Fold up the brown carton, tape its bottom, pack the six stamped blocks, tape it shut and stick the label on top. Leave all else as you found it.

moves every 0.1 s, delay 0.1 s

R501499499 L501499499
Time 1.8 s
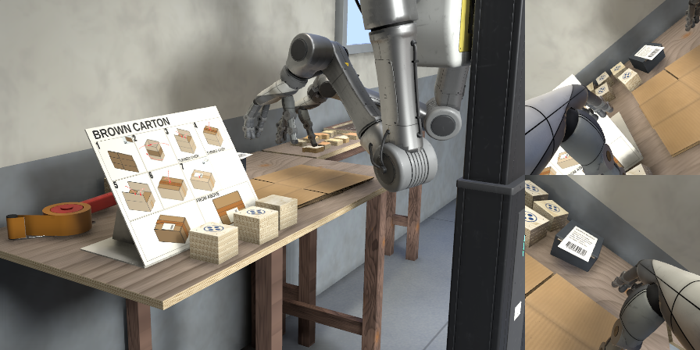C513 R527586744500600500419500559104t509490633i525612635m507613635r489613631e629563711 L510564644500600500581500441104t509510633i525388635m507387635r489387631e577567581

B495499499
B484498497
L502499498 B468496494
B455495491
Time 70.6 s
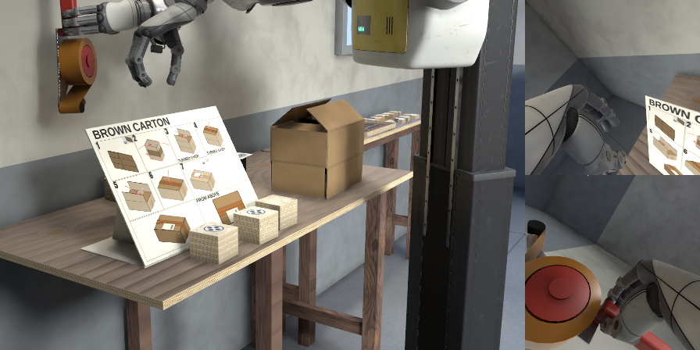C513 R397498635401510513487499401016t516533634i525566635m507565635r489563632e475445720 L452523572498600499587502550039t514477634i524422636m507421635r489421631e516476505

R527476514t499529488e521493520
R518485508t499529488e513499513
R508493503t499529488
Rt499529489
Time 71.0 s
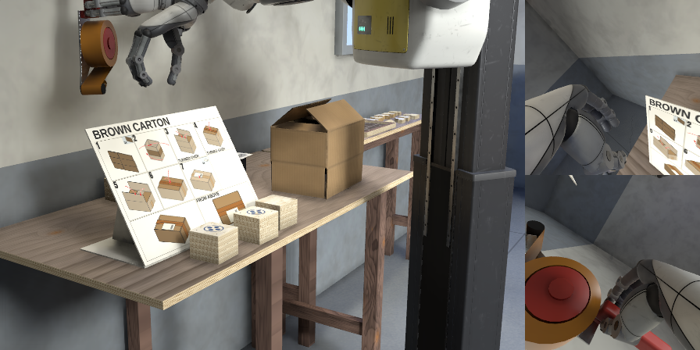C513 R406489640401510513487499401016t516533634i525566635m507565635r489563632e485441731 L453522572498600499587502550039t514477634i524422636m507421635r489421631e516476505

Rt499529489
Rt499529489
Rt499529489
R503497500t499529489
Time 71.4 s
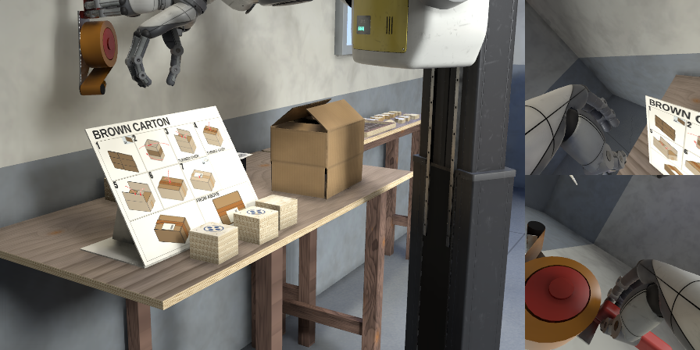C513 R406490640401510513487499401016t516533634i525566635m507565635r489563632e485441731 L452523572498600499587502550039t514477634i524422636m507421635r489421631e516476505

R503497500t499529489
R503497499t499529489
Rt499529489
R502497499501500501500t499529489
Rt499529489
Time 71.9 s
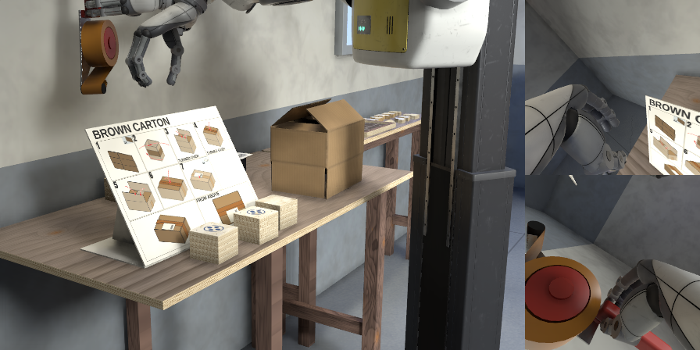C513 R406489640401510513487499401016t516533634i525566635m507565635r489563632e485441731 L452523572498600499587502550039t514477634i524422636m507421635r489421631e516476505

R502498499t499529489
Rt499529489 B496499494
Rt499529489 B489497483
Rt499529489i499485494 B480495471
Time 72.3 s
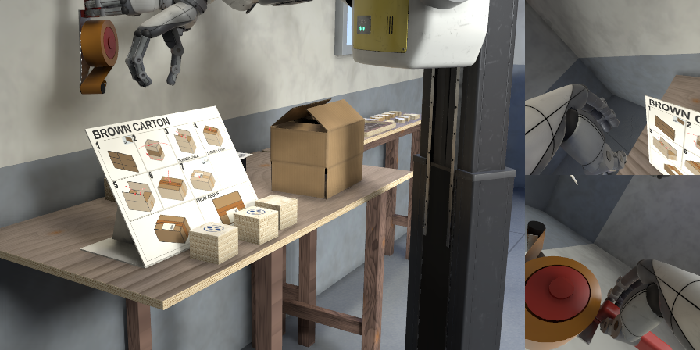C513 R407489641401509514486500401016t516533634i525566635m507565635r489563632e486441732 L452523573498600499587502549039t514477634i524422636m507421635r489421631e515476505

Rt499529489 B472494460
Rt499529489 B466492449
R505497501500500500500t499529489i498486495 B460491440
Rt499529489 B454491433
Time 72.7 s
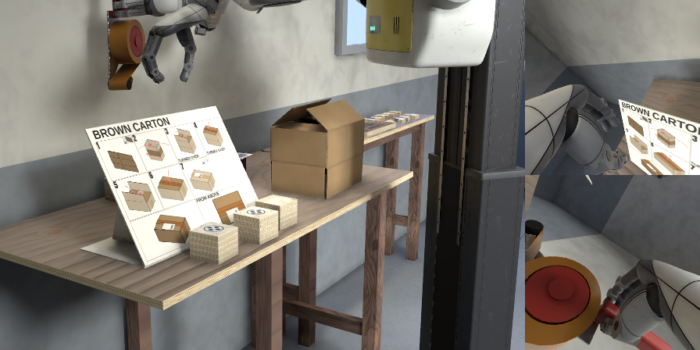C513 R420489669404509525475500403016t516533634i526565635m507565635r489563632e509441750 L457522596498600499592502539039t514477634i524422636m507421635r489421631e512476521

R501498498t499529489 B450490427
Rt499529489 B448490423
Rt499529489 B446490420
Rt499529489 B446490420
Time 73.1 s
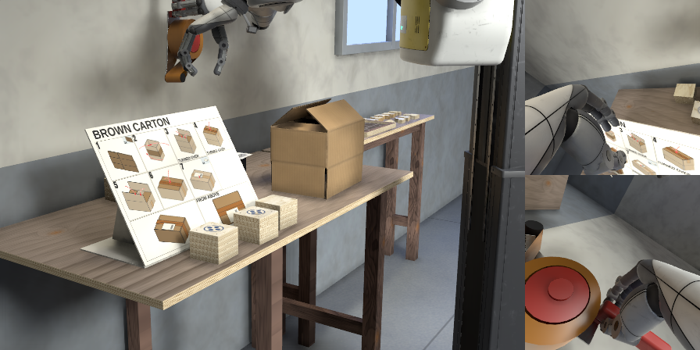C513 R452489716411509545455500411016t516533634i526565635m507565635r489563632e556441776 L473523636498600500598502519039t514477634i524422636m507421635r489421631e511476552

Rt499529489 B448489423
Rt499529489 B451490428
Rt499529489 B456491434
Rt499529489r500493497 B461492441
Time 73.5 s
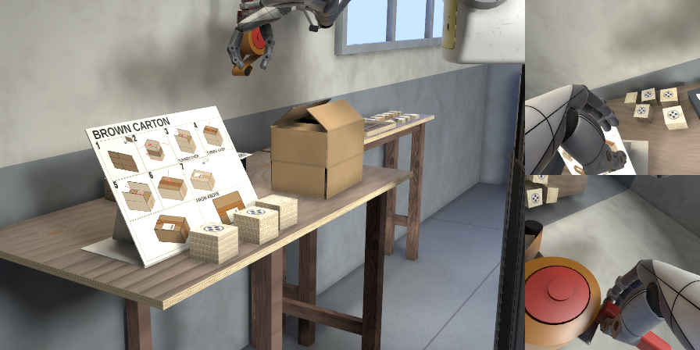C513 R497489757423509563436500423016t516533634i526565635m507565635r489563632e611441792 L500522675498600500600502496039t514477634i524422636m507421635r489421631e517476584

Rt499529489m499492497 B467493451
Rt499529489 B474494462
Rt499529489r500494498 B482495473
Rt499529489 B490497485
